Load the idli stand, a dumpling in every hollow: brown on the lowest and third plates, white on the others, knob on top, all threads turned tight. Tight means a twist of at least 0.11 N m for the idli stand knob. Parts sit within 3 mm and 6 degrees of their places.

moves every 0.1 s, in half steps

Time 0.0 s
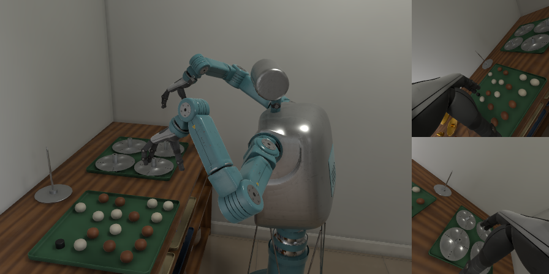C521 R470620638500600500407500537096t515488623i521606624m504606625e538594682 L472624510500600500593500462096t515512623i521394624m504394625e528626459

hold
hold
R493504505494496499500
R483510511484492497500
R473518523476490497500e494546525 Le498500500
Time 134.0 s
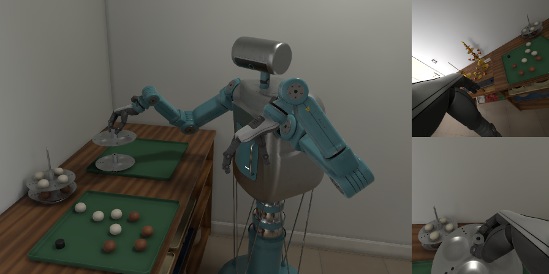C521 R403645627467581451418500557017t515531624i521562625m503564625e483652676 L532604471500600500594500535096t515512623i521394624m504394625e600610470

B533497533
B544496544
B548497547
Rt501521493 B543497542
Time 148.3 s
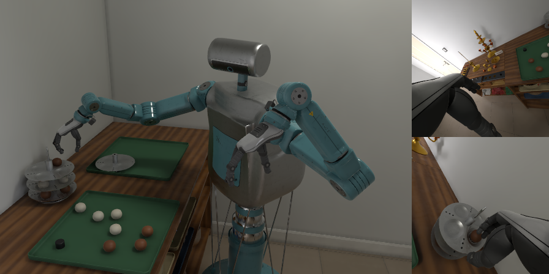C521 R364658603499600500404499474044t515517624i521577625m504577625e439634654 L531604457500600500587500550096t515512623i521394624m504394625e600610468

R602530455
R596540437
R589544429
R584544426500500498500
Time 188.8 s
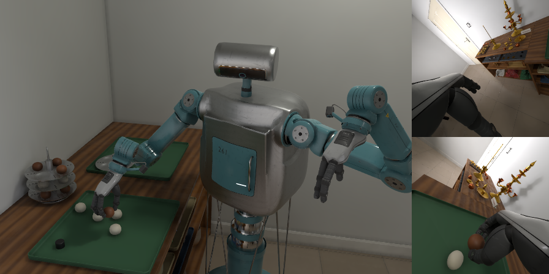C521 R419677524500600499434500425033t515523624i521571625m504571625e443662606 L579604446500600500564500577096t515512623i521394624m504394625e639610479

R404482565500524500500
R404482565502524500500e474472543
R404482563502524500500t501505499
R406480563500524500500
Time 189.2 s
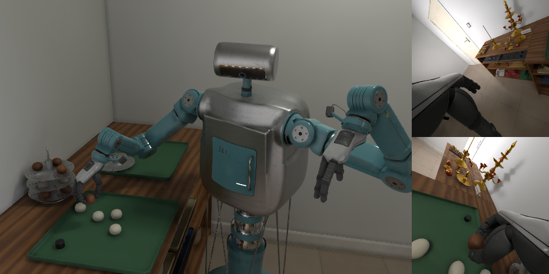C521 R402673536501600500423501436032t515523624i521571625m504571625e438657614 L579604446500600500564500577096t515512623i521394624m504394625e639610479

R406480563500524500500
R406482563500524500500m500498500
R404480563500524502500
R404480565502524502500
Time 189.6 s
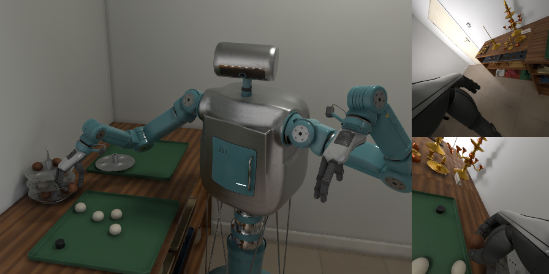C521 R380669551501600500412500452032t515524624i521571625m504570625e434651620 L579604446500600500564500577096t515512623i521394624m504394625e639610479

R404480565502524502500
R406482563500524500500
R406480563500524500500
R406482563500524502500
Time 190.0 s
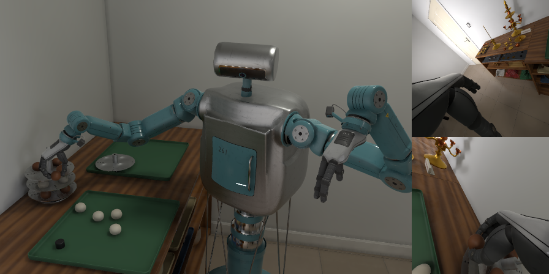C521 R360665565501600500405501468031t515524624i521571625m504570625e430645620 L579604446500600500564500577096t515512623i521394624m504394625e639610479

R409482562502524502500
R416482557502522502500
R435486543502516502500
R459492528500510500500
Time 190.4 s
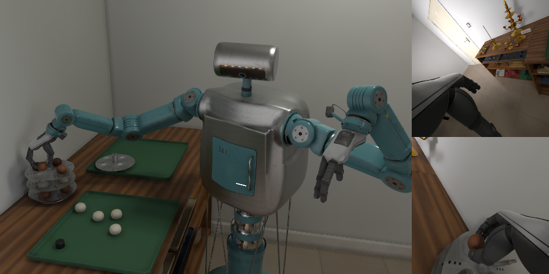C521 R345662575501600500402501480031t515524624i521570625m504570625e426638618 L579604446500600500564500577096t515512623i521394624m504394625e639610479

R481496512
R493498503
R498500498502500502500
R500500498
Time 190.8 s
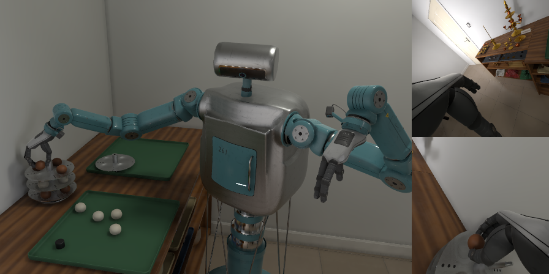C521 R342661576500600500402500482031t515524624i521570625m504570625e425636617 L579604446500600500564500577096t515512623i521394624m504394625e639610479

hold
R500504500
R500512500
R500526498
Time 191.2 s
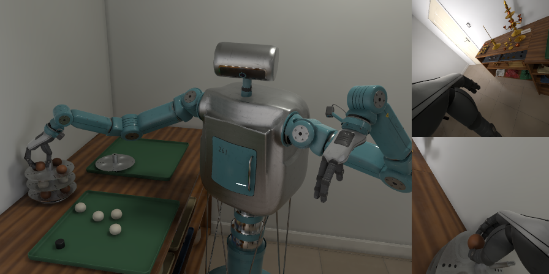C521 R342663576500600500402500482031t515524624i521570625m504570625e425637617 L579604446500600500564500577096t515512623i521394624m504394625e639610479

R500538498
R502540500
R500532500
R500520500t500502500i500498500m500499500
